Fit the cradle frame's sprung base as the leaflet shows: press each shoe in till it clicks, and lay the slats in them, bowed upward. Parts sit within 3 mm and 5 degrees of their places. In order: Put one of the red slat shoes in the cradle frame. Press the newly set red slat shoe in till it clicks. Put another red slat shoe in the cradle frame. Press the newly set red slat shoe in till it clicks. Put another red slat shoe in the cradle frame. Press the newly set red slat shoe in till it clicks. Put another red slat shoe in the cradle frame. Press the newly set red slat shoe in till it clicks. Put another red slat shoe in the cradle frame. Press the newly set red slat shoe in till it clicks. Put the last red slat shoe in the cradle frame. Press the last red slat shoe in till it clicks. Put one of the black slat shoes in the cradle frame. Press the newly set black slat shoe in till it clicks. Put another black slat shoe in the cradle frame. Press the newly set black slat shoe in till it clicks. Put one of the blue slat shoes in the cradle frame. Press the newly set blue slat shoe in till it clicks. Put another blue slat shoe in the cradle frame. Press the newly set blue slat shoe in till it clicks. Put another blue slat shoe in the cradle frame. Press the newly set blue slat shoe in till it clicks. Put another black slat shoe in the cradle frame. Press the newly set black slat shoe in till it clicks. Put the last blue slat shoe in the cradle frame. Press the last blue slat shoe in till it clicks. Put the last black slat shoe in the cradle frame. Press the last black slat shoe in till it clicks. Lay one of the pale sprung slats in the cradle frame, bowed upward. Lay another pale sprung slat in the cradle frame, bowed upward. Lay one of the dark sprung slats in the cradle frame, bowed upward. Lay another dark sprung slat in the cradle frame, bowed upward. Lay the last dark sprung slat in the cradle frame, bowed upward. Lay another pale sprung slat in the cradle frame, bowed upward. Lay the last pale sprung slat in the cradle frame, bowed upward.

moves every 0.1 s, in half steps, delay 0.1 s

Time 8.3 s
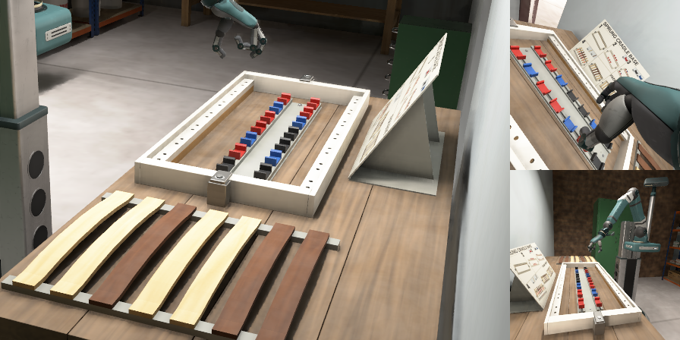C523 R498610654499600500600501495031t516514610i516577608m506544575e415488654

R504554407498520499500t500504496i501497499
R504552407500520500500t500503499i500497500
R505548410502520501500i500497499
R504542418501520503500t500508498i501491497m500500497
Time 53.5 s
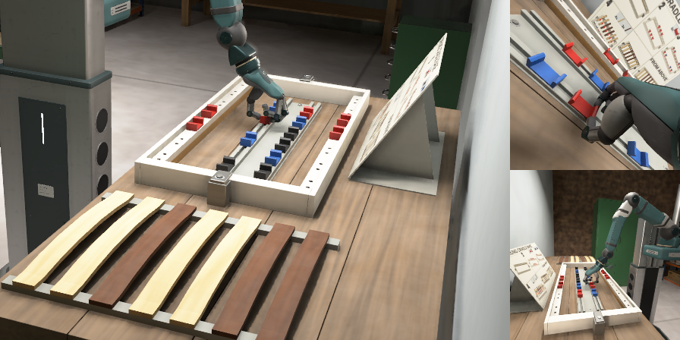C523 R517656687493600496596505472013t517526606i518564608m507543574e464519704

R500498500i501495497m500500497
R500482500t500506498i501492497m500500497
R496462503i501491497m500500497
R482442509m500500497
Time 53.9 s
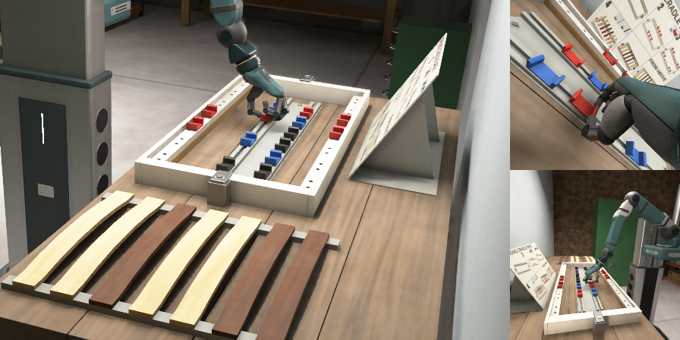C523 R517653687494600496596505472011t518528606i517565608m507544569e462516705

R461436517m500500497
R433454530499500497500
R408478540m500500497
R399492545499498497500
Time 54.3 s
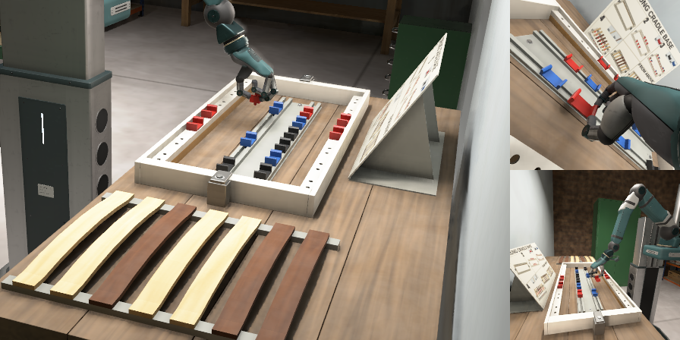C523 R505643692495600496596503472011t518528606i518564608m507544566e455505708

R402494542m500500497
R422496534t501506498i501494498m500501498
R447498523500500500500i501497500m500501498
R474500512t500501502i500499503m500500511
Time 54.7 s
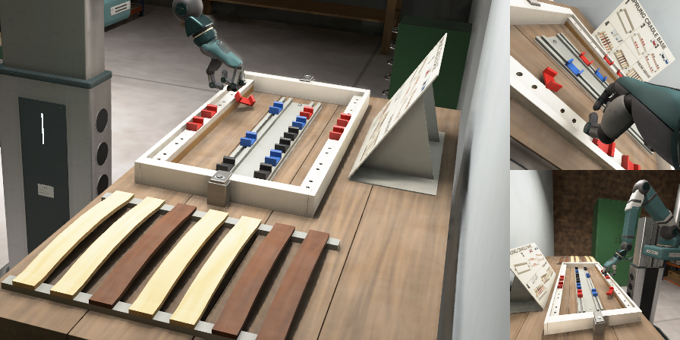C523 R488642699497600495596502473000t518535604i519555605m507544563e451501709

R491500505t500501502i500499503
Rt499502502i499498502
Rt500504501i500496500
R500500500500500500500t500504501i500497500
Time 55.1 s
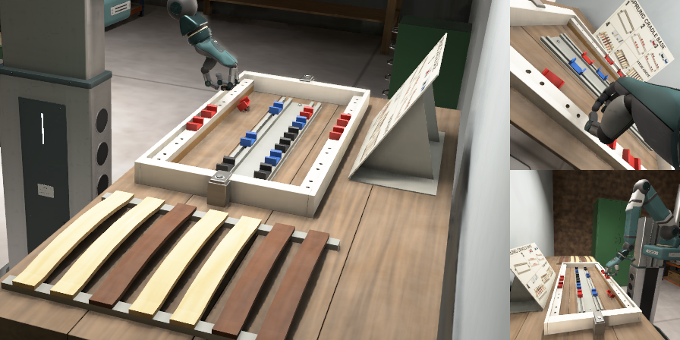C523 R487642700497600495596502473000t518537606i519553608m507544574e451501710

Rt500504500
Rt500502500i500501502
Rt500494508i498511511
Rt497475517i496532518
Rt499457517i496546514
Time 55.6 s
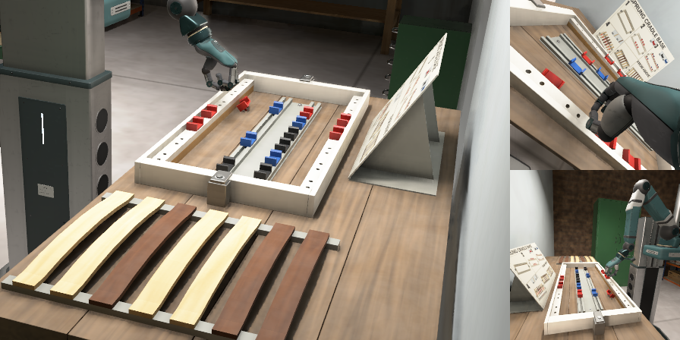C523 R487642700497600495596502473000t518536611i518558615m507544575e451501710

Rt497458509i498540504
Rt500471500
Rt500486497i501509497
Rt500494498i501504499
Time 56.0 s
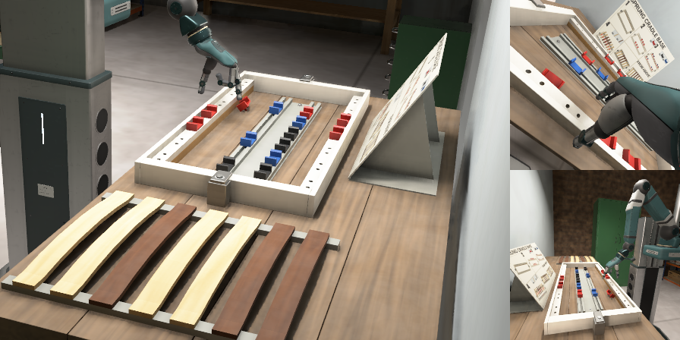C523 R487642700497600495596502473067t515492624i515603624m507544575e451501710

hold
Rt500501501i500499501
R502500505501498503500t500516502i500488502
R507500514503498508500
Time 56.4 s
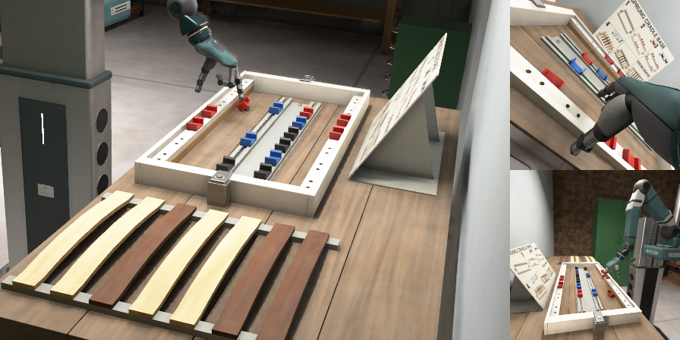C523 R487642700497600496596502473071t515488623i516605624m507544575e451501710

R512500526507496514500t500513501i500487501
R518498537510494520500i500496500
R519498544510492525500i500496500
R522498546511492527500i500501500
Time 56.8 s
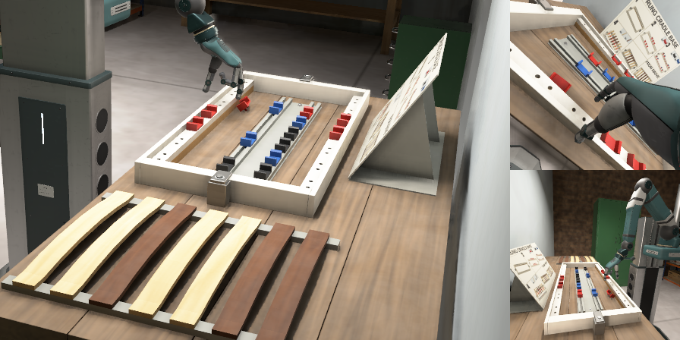C523 R489642706485599500596514477048t516505626i516591626m507544575e451499714

R522498548510492527500t500496500i500494500m500500499
R521500550510494527500t500501500i500499500
R521500550509496528500t500503500i500496500
R523500551509494528500t500510500i500493500m500500497
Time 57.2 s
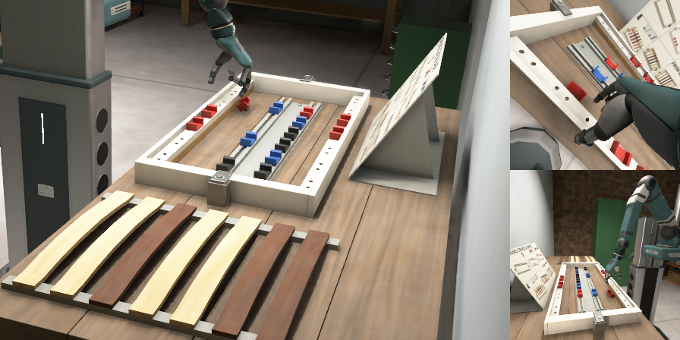C523 R493642715466594506592534483048t515503625i516588626m507544574e453500720

R520500543506494525500t500513500i500488500
R515500534504496520500t500499500i500501500m500500501
R508498521501498512500t500494499i500508499
R504500511
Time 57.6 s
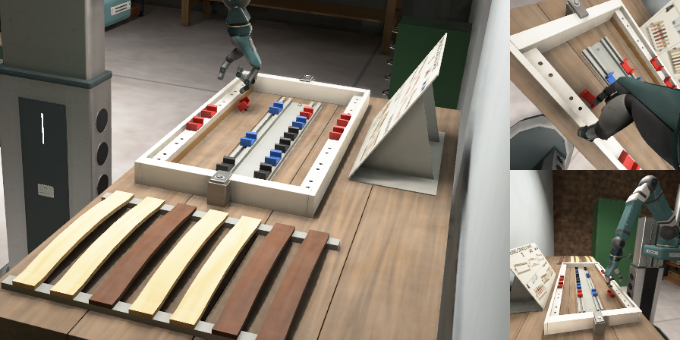C523 R496642723451587508586549488038t515510625i516582626m507544573e456503724

R501500503500500500500
Ri500501500
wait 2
R500502500
R500512500
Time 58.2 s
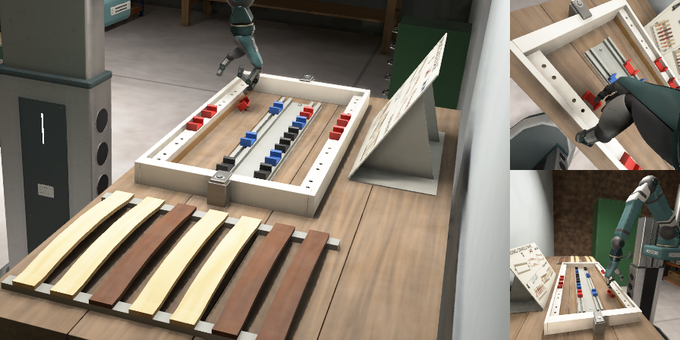C523 R496642724451587508586550488048t515504624i516589625m507544574e456503724

R502524501
R502532501
R504534502
R506522501
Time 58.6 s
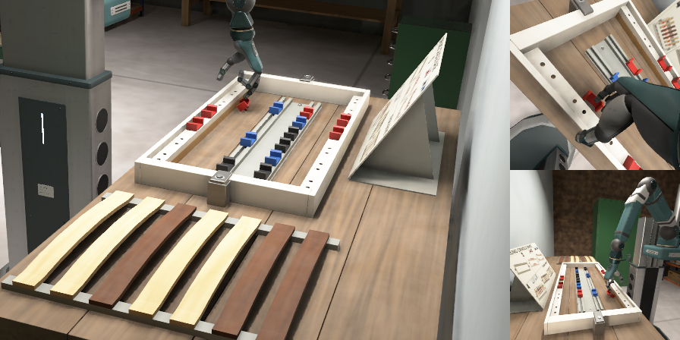C523 R496647724450586508586550488048t515504624i516589625m507544574e460507724

R512508499
R514500498
R514500498
R514500498
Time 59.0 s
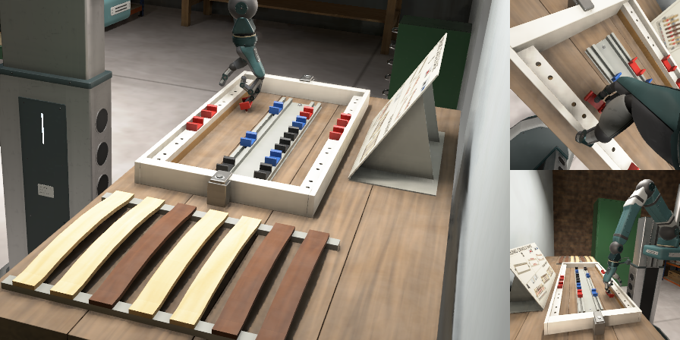C523 R498649724450587508586550488048t515504624i516589625m507544574e461509723

R512500497
R507500499
R503496499
R500482500
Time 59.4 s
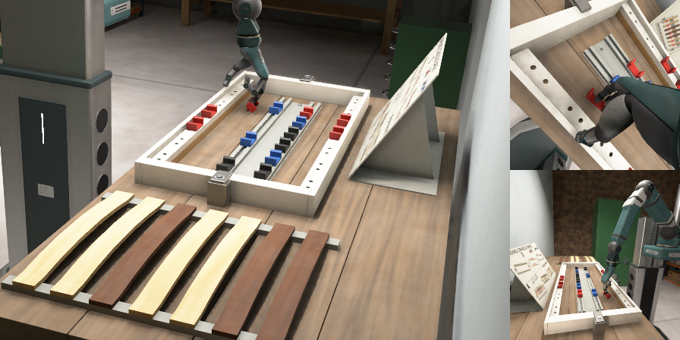C523 R500649723450586508586550488048t515504624i516589625m507544574e462510723

R500470500t500507500i500493500
R501468498499500493500t500513500i500487500
R503474493499500488500i500487500
R505486489497500483500t500511500i500493500
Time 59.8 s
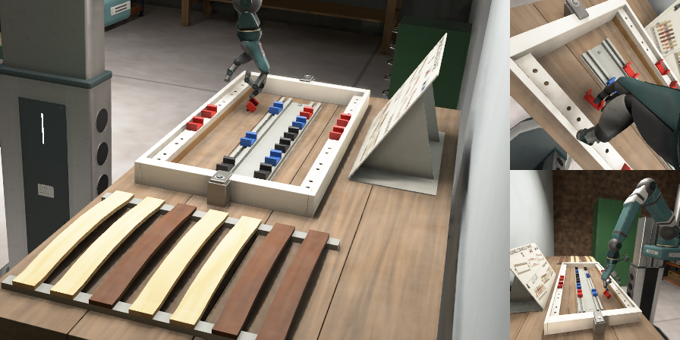C523 R501643723453588507587547488035t515512624i516580625m507544574e458505723

R508498488498500481500t500502500i500495500
R507504490496498480500t500502500
R507504490496496480500t500502500
R507504490496498480500t499500500
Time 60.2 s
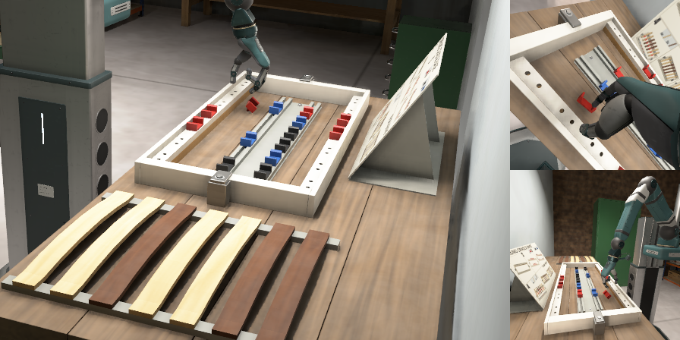C523 R503643721465594505593535488026t515518624i516574625m507544574e457504722

R508504488497500479500t500505499i500495499m500500499
R506506487497502479500t500502500i500498500m499500500
R506506487497502479500t500507499i500494499m500500498
R505506489498502481500t500501500i500500501m500500501
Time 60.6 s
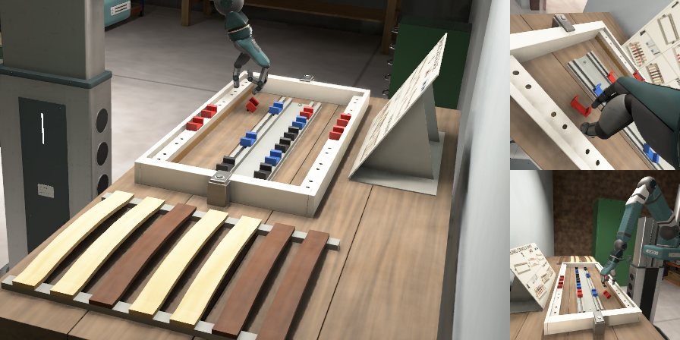C523 R505644718479598503597521487021t515521624i516571625m506544574e457504721

R504504491498500486500t500499501i500503501
R503502495497500492500t500497501
hold
hold
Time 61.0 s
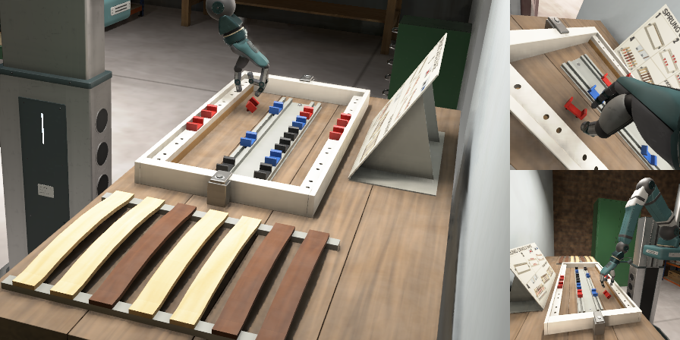C523 R506645717488599501598512486022t515521625i516573626m506544574e458505721

hold
R504504500502500505500
R510506498503500512500
R514508498503500517500
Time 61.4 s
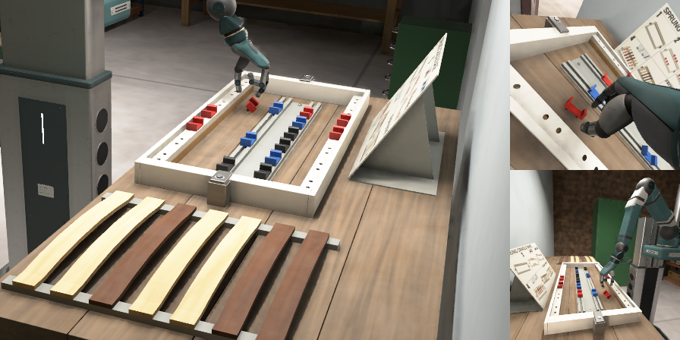C523 R507646717484599502598516486023t515521625i516573626m506544574e458506720

R517508497503500521500
R519510498504500524500
R520510496504500524500
R520510496505500522500
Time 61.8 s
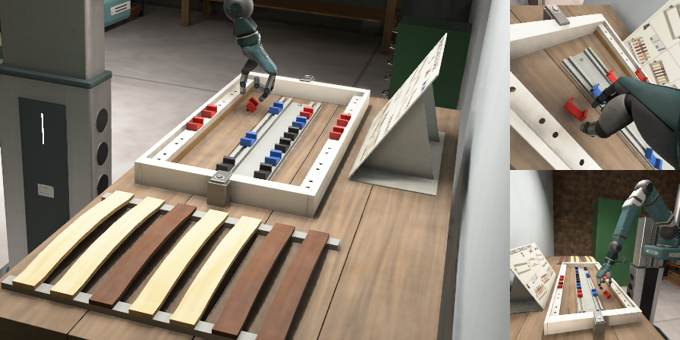C523 R510647716468595504594532487023t515521625i516573626m506544575e461509720

R517512497503500521500
R516512499503500521500
R512514497504500520500
R503518499503500512500
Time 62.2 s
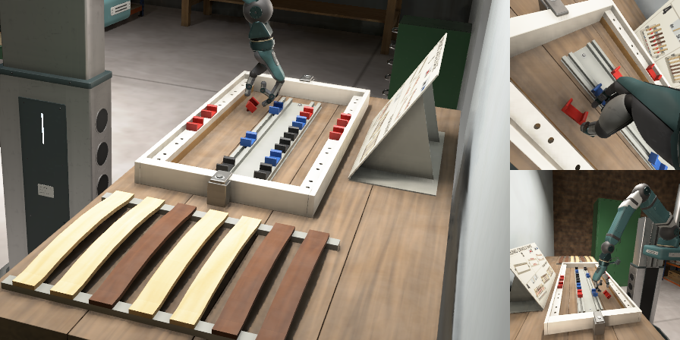C523 R513650716454589506588546487023t515521625i516573626m506544575e465515719

R493522501
R488524503
R488522501500500500500
hold
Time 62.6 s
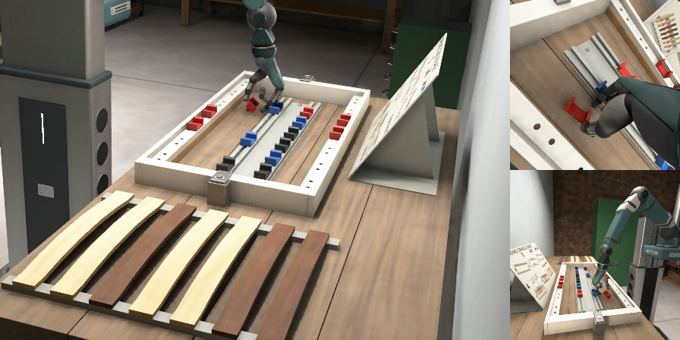C523 R511654716452588507587548488022t515521625i516572626m506544575e467518719

R496506500i499501500
Rt500506500i499495500
hold
Rt500506500i500495500
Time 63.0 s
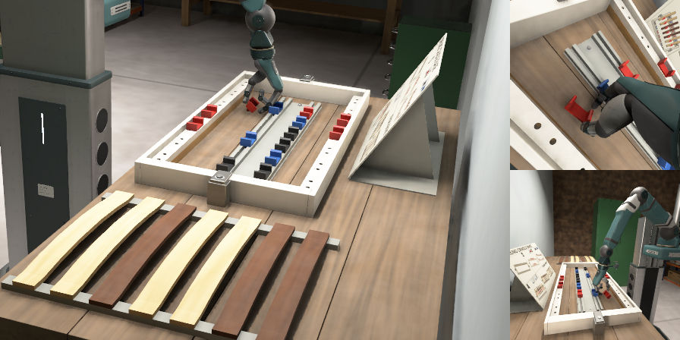C523 R510655716452588507587548488016t515525625i515567625m507544574e467518719

Rt500505500i500495500
Rt500500499i500495500
Rt500501500i500499500
Rt501506499i501496499m500500499
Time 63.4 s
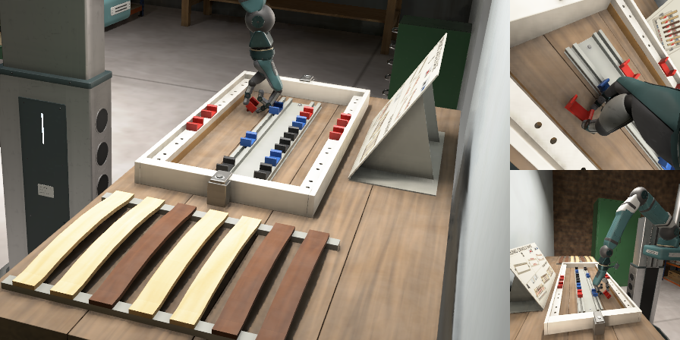C523 R510655716452588507587548488014t515525625i515564626m507544574e467518719

Rt501511498i501493498m500500497
Rt501513497i501491497
Ri501491497m500500497
Rt501512497i502490497m500500497
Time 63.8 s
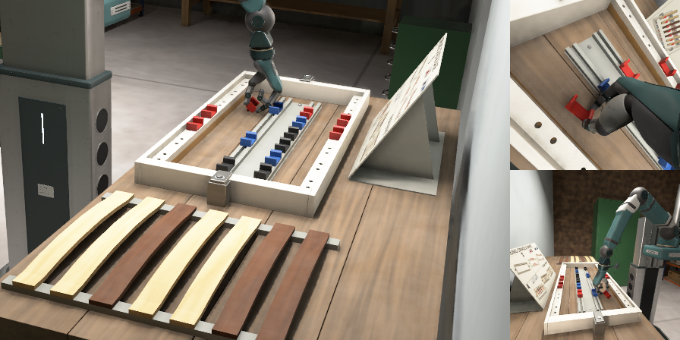C523 R510655716452587507587548488012t515527624i515564625m507544572e467518719

Rm500500497
Rm500500497
R500498500m500500497
R500482500
